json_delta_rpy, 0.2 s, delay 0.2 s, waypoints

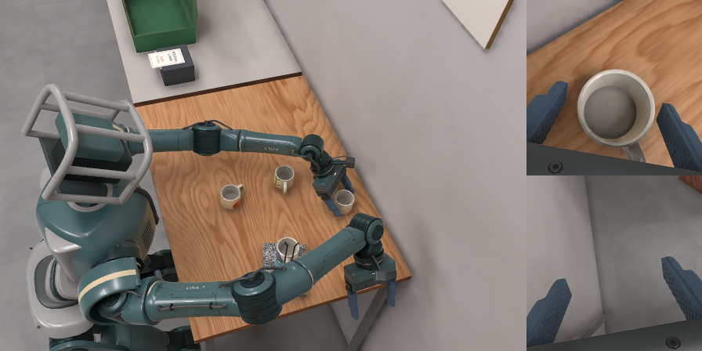R 594 -384 151, 1 -56 -83, -100 -3 1, 86. L 704 -21 33, 41 -47 -78, -75 -66 0, 85. Base. Camera 125 -753 1317, 24 55 -80, 94 -32 6

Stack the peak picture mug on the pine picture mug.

{"right": {"position": {"x": 0.0, "y": -0.1, "z": 0.0}}, "left": {"position": {"x": 0.6, "y": -0.6, "z": -1.0}, "rotation": {"roll": 0.1, "pitch": -0.5, "yaw": 0.5}, "grip": 0.43}, "base": {"forward": -0.3, "left": 0.2, "turn_left": 0.0}}
